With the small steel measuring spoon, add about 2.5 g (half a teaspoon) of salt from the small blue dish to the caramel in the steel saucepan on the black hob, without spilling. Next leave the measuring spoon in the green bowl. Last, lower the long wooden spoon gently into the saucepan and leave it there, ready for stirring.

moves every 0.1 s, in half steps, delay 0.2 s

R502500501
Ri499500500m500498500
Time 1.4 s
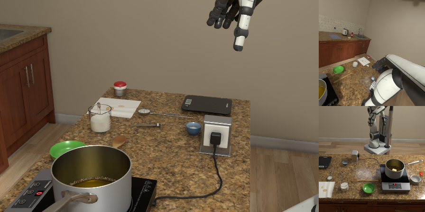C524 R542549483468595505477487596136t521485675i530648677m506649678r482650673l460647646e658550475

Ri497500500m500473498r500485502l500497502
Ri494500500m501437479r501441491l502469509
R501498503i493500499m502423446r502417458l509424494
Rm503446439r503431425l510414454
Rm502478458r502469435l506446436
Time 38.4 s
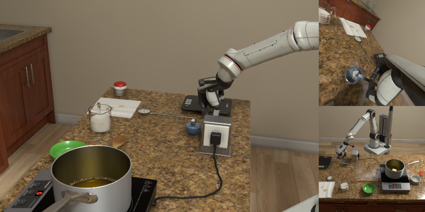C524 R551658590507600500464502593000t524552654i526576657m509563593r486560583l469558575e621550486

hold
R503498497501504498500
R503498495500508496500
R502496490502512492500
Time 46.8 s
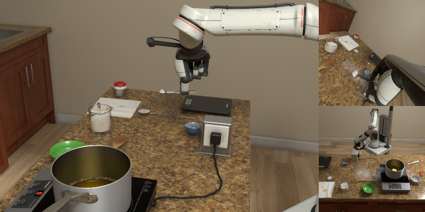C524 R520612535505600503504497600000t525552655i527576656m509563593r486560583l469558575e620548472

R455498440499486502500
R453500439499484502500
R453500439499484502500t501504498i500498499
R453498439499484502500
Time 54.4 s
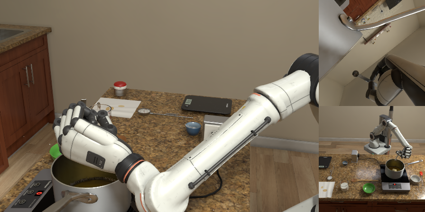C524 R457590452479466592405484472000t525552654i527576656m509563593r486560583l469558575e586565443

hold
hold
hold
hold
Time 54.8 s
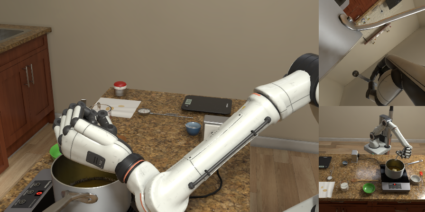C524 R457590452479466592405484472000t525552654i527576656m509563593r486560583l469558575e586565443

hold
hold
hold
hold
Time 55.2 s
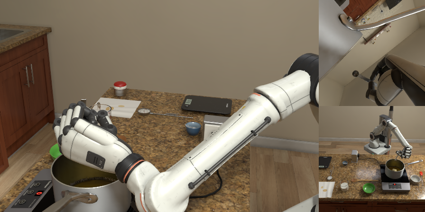C524 R457590452479466592405484472000t525552654i527576656m509563593r486560583l469558575e586565443

hold
hold
hold
hold
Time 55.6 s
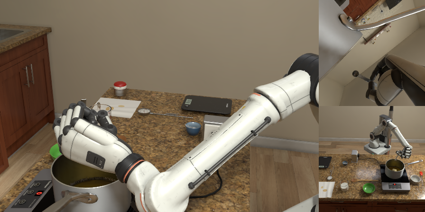C524 R457590452479466592405484472000t525552654i527576656m509563593r486560583l469558575e586565443

hold
hold
hold
R501490507497502501500
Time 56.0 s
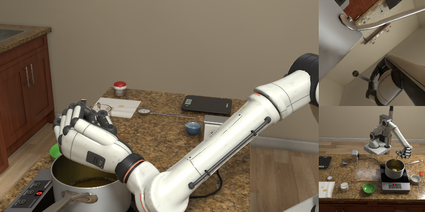C524 R457590452479466592405484472000t525552654i527576656m509563593r486560583l469558575e586565443

R499478511494502504500
R497464521490502507500
R497452531487502509500
R492442547482504511500
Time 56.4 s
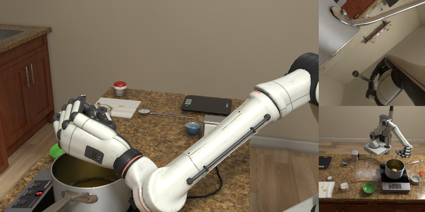C524 R456586454481469593405481474000t525552654i527576656m509563593r486560583l469558575e587565444

R488440560479504512500
R482448573477506511500
R479458583477506511500
R475472592477506511500
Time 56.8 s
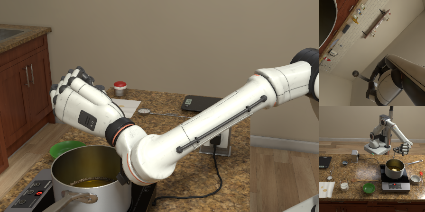C524 R454575467487483598406469482000t525552654i527576656m509563593r486560583l469558575e587563448

R473484596478506510500
R471492597479506508500
R473496597481504507500
R473498602482502509500
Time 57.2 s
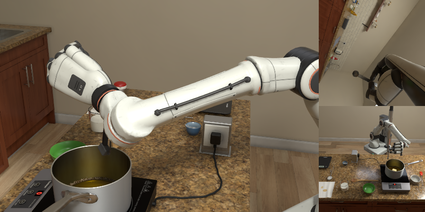C524 R448571485494497600408461493000t525552654i527576656m509563593r486560583l469558575e584564452

R475500601482502511500
R477504597480502510500
R478512596478502510500
R480526590478502510500
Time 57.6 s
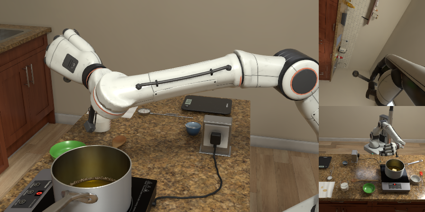C524 R442572507497512599411454503000t525552654i527576656m509563593r486560583l469558575e579567458

R483538580477502507500
R483554565475500506500
R486568553473500505500
R490582541472502503500
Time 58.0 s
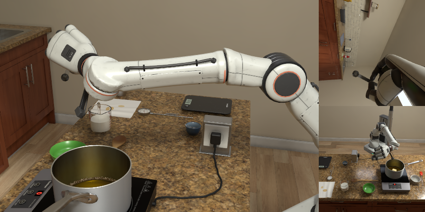C524 R437580526499529596414451515000t525552654i527576656m509563593r486560583l469558575e574571465

R492588532471504502500
R493594525471504500500
R496592522471504500500
R499594522471506502500
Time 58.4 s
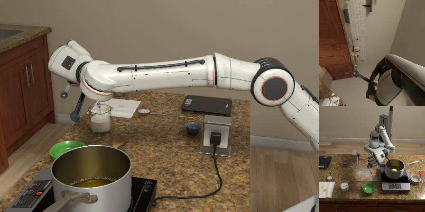C524 R434603535502552586416455529000t525552654i527576656m509563593r486560583l469558575e568577470

R500594520471506502500
R502594521473506501500
R502590519473506501500
R503590517472506503500
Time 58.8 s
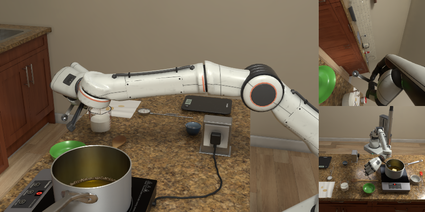C524 R434625539506569572418462542000t525552655i527576656m509563593r486560583l469558575e564582474

R503584517474508503500
R505570513479506502500
R504554511484504501500
R504536506488504503500
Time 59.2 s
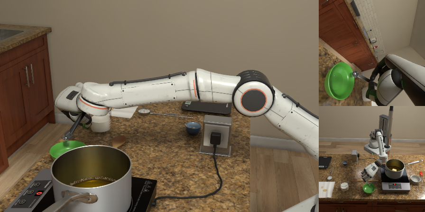C524 R434643542509580559420470552000t525552655i527576656m509563593r486560583l469558575e561586477

R505522504493502501500
R504508502496500500500
hold
hold
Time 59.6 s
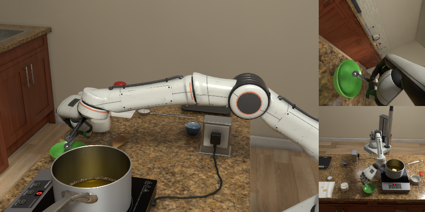C524 R434651543509585553422474556000t525552655i527576656m509563593r486560583l469558575e560589479

hold
hold
hold
R504496500
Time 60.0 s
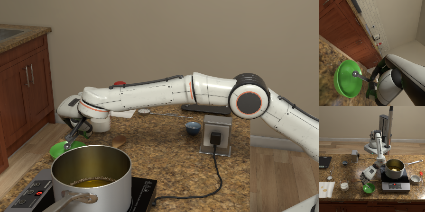C524 R434651543509585552422474556000t524552655i527577656m509563593r486560583l469558575e560589479

hold
hold
R503496499
hold
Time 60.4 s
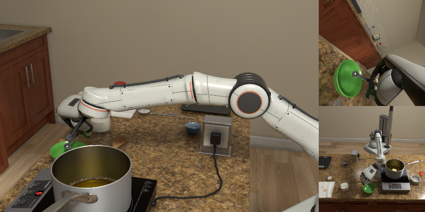C524 R434651543509585552422474556000t524552655i527577656m509563593r486560583l469558575e560589479

R503500497502502501500
R503506495503502499500
R502512490505502498500
R502518490507502499500
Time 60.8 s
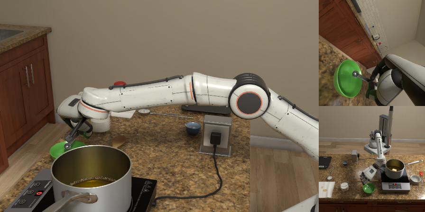C524 R434652542510584553422474557000t524552655i527577656m509563593r486560583l469558575e559590479

R505524489505502498500
R504522491505502498500
R503514495
R503506497503502499500
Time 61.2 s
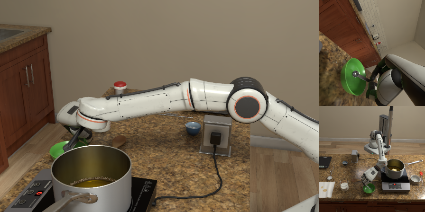C524 R435657540512582556423472557000t524552655i527577656m509563593r486560583l469558575e558592477

R504502500
R503500499500500500500
hold
hold
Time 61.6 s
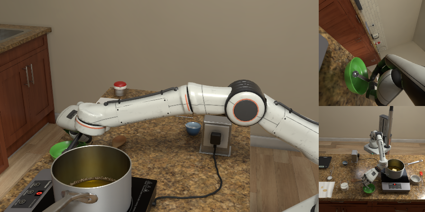C524 R435658540513581557423472557000t524552655i527577657m509563593r486560583l469558575e557593477

Rt501503499i500497499
Rt500501500i500499500
Rt500499500i500501500
Rt500498500i500502500
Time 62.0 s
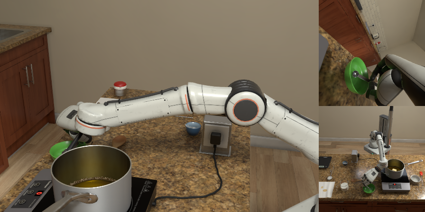C524 R435658540512581557423472557000t524552655i527576657m509563593r486560583l469558575e557593477

Rt500498500i500503500
Rt500497500i500503500
Rt500495500i499507500m500500503r500499502l500499502
Rt500493500i498509500m500499507r500500504
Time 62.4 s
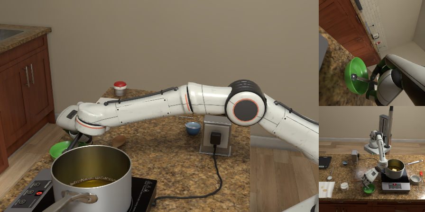C524 R435658540512581557423472557000t524550655i527579657m509563593r486560583l469558575e557593477

Rt500496500m500500508r500501505l500500502
Ri499504500m500500507r500501505l501500502
Rm500500503r500500503l501500502
Rm500500503r500499502l501500502
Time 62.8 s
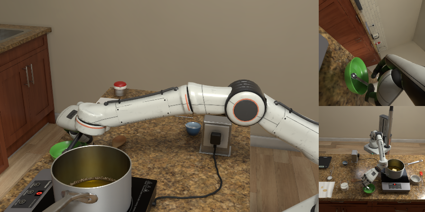C524 R435658540512581557423472557010t524544655i525589657m509562602r486560588l469557578e557593477

Rm499500503r500499502l500500502
Rl500500502
Rr500499502l500500502
Rl500500502
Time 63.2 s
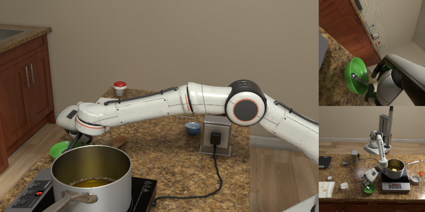C524 R435658540512581557423472557010t524544655i525589657m509562605r486559591l469557580e557593477

Rr500499501l501500502
Rr500499501
R503496499t500496500i499504500r500499501l501499501
R503490499t500494500i499506500l500499501
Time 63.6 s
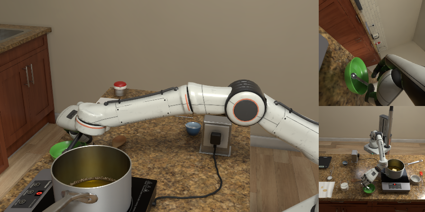C524 R435658540512581557423472557010t524544655i525589657m508562605r486558593l470557583e557593477

R503484497l500499501
R503474495
R503466495
R505458494498498499500
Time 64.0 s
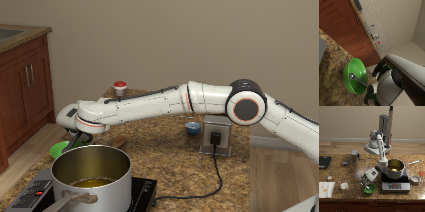C524 R435656540512581557423472557019t524539655i524595657m508562605r486557594l469555584e557593477

R507456494495496497500
R512458497491494496500
R518466499487492494500
R523474502485490493500
